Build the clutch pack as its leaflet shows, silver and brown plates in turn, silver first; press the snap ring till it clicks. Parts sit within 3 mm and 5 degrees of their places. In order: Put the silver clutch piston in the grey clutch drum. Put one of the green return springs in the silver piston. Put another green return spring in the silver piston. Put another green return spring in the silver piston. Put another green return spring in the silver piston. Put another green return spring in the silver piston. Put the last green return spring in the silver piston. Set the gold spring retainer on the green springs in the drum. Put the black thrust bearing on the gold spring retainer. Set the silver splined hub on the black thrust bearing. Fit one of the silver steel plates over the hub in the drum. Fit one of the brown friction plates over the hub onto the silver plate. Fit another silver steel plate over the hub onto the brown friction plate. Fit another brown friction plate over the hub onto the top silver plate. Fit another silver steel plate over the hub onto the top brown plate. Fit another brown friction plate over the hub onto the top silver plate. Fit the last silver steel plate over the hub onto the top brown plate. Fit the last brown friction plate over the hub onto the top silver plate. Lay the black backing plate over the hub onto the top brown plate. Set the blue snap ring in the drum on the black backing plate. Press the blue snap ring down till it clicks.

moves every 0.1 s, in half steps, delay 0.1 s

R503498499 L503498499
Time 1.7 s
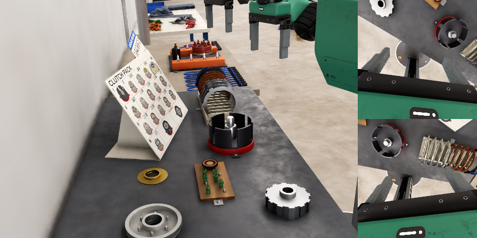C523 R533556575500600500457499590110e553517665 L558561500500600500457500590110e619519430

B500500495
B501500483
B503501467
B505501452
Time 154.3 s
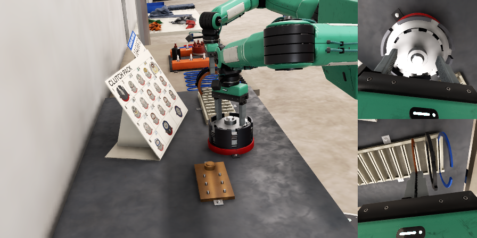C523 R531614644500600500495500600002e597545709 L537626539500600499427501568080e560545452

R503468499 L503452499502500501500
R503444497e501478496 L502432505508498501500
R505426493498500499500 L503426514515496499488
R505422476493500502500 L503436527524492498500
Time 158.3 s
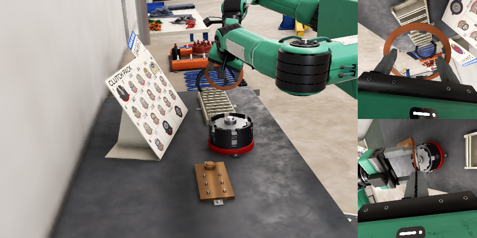C523 R539583579477569431497570571002e588539703 L536594571497571571412465532081e564555442

L503498499
R503498499
hold
R507492509 L503502493496500500500
R512476526 L503510482489502502500
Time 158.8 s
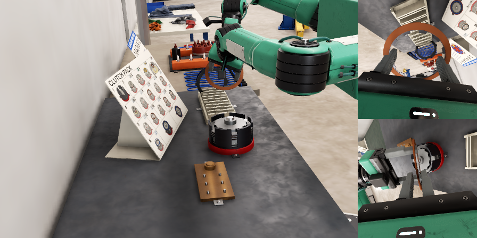C523 R538582579477569431497570571016e588539703 L536594571498571571412465532081e564555442

R511476551507500498500 L505520470480506503500
R504492574517498496500 L505530459471510504500e500472506
R496516588526496493503e535510520 L504536450464512504500e494468511
R491532597531494490500e527504514 L503536446461512502500
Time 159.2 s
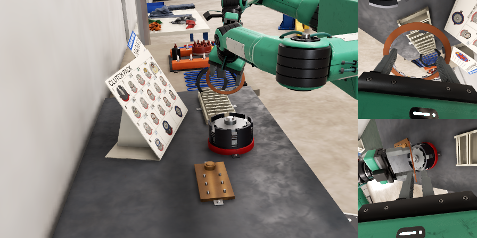C523 R540579589479573435498567575016e595541708 L537598565499580560414468540081e565551442

R488540598534494489500e519504512 L503536446461512502500
R488542600536496490500e514506508 L502538443462512505500
R487540602538496491500e511502506 L502534443462512505500
R489540603538496491500e509502505 L504532444462512505500
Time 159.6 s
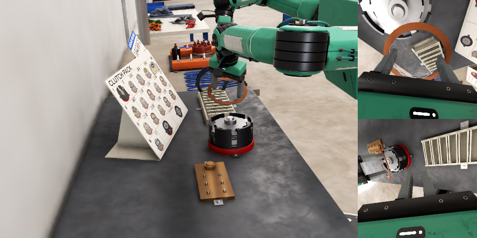C523 R537587610486587452499548588019e601543711 L537607554501593536419480555081e564546445

R489540603536496490500e504502501 L503532446463512503500
R487540602536496490500e500500500 L502534449464510504500
R487538602538496491500 L501538458471508502500
R487536602538496491500 L502542471480506501500
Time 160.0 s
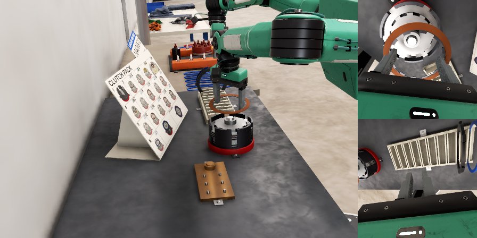C523 R534595631493597475498525597019e603544712 L537614543501600509424494565081e562541449

R489532590533496491500 L503540482489504500500
R492524567524496492500 L503532493
R495514541517498496500 L503520497499500502500
R500504517 L503508499
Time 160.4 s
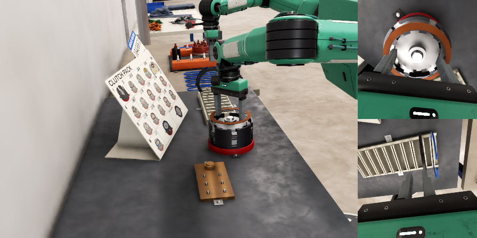C523 R531602650500600496496504600019e603545712 L537623539501600500427501568081e561543451

hold
hold
hold
hold
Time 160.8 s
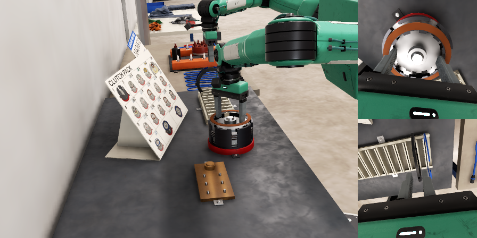C523 R531603652500600500496500600019e603545712 L537624539500600500426500568081e560544452

hold
L501496498
hold
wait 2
R501512496 L501502496
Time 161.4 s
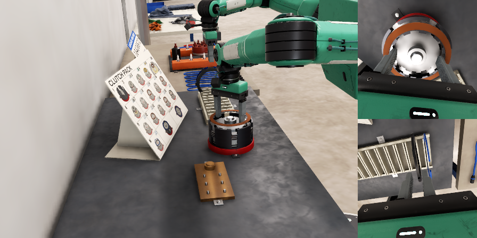C523 R531603652500600500496500600019e603545712 L537624539500600500426500568081e560544452

R501526496 L501506496
R503536499e494502498 L501508496498500499500
R503536499 L503508499
R503530499 L503506499
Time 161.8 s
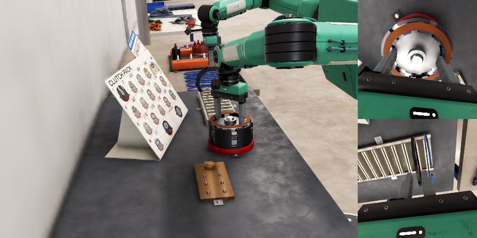C523 R530609652501600500496500600019e602546712 L537625539500600499426501568081e560544452

R503520497
R503508497 L501500496
hold
R503498499
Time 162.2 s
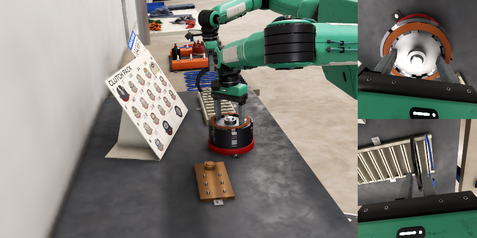C523 R531613652500600500496500600019e602547712 L537626538500600499426501568081e560545452

hold
hold
L503498499
L504498500
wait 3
R501498498500500500481 L501498498500500500490
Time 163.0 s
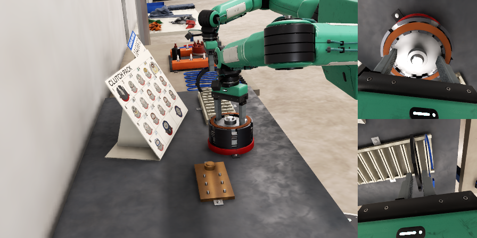C523 R531613652500600500496500600019e602547712 L537626539500600499426501568081e560545452

L503498499500500500490
hold
hold
L501500498
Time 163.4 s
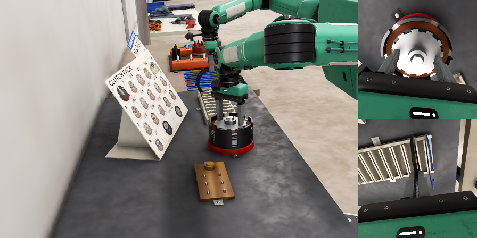C523 R530613652500600500496500600006e602547712 L537626539500600499426501568071e560545452

hold
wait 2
R503484497 L503476499
R503468497 L503452499502498501500
R503442497 L502432505508498501500e512466492
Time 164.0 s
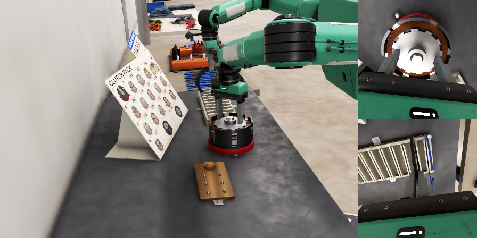C523 R530612652501600500496500600006e602547712 L537623539500600499426501568071e560544452

R505422493499500502500 L504426512515496499506e515472484
R504420472492500503500 L505434526524492498500
R507434443483502504500 L504450536531490497500
R509454414476504508500 L500460539536488496500
